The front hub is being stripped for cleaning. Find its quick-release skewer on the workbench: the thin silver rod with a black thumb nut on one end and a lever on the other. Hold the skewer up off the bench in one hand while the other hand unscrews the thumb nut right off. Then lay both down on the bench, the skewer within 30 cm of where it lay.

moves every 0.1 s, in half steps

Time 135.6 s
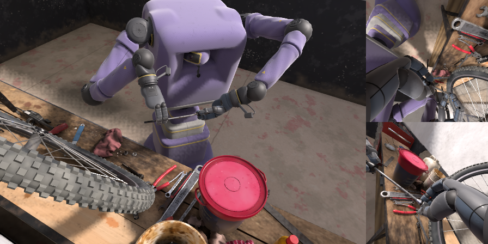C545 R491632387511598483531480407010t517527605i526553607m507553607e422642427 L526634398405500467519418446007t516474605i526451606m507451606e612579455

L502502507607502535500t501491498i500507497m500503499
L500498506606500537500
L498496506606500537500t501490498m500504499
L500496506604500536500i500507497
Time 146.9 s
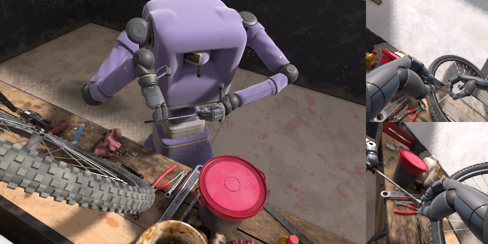C545 R491632387511598483531480407010t517527606i526552606m507552606e422643427 L527634398405498468469528591006t517472605i526450606m507450606e625629463

L502498501570500523500e509434482
L502500501557500518500e502428479
L502496501542498514500e498436482
L501498503534498511500e497444486
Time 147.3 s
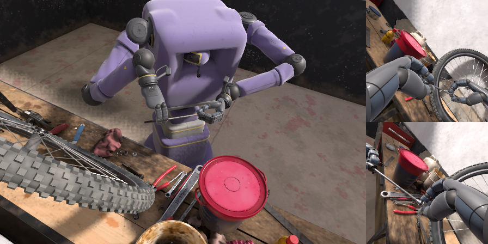C545 R491632387511598483531481407010t517527606i526552606m507552606e422643427 L527634398405499468468487594006t517472605i526450606m507450606e626615460

L502498501532500510500e495446490
L502496501532500510500e492436488
L501496503532500512500e473400481
L501496503535502514500e448362480
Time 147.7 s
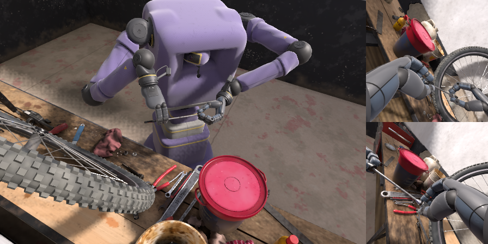C545 R491632387511598483531481407010t517527606i526552606m507552606e422643427 L527635399405499468470464589006t517472605i526450606m507450606e623600457

L502494501538500513500e435356490
Re500498500 L502496501542500512500e444390502
L504494501542500514500e463428507
L506500500542498514500e479454509
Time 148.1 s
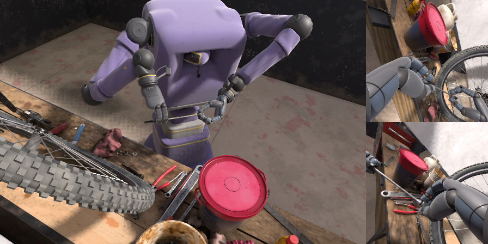C545 R491633387511598483531481407010t517527606i526552606m507552606e422643427 L527635398405499468476434571007t517472605i526450606m507450606e611575456

L504494501529498509500
hold
hold
hold
Lt500494498i500504498m500502499
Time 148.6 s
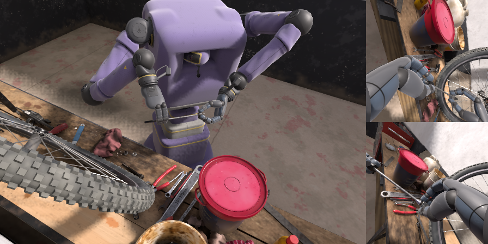C545 R491632387511598483531480407010t517527606i526552606m507552606e422642427 L527635398406500467478427565007t517472605i526450606m507450606e610571457

L501496503497500501500t500499500i500501500m500501500
Lt500502500i500498500m500498500
L501498503491500496500t500504500i500496500m500496500
L499496502456500485500t500508500i500490500m500490500
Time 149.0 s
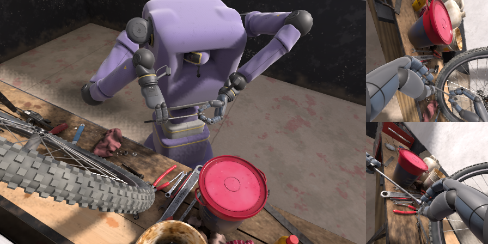C545 R491632387511598483530480407010t517527606i526552606m507552606e422642427 L527634398406500467476433570013t517475605i526447607m507447607e610572457

Re503500497 L499496504420502473500t500509500i500488499m500488499e502560477
L498498506402502466500t500506500i500492500m500491500e528608477
L501498503395500466500t500502500i500497500m500497500e543636484
L502496505397498466500e539642498
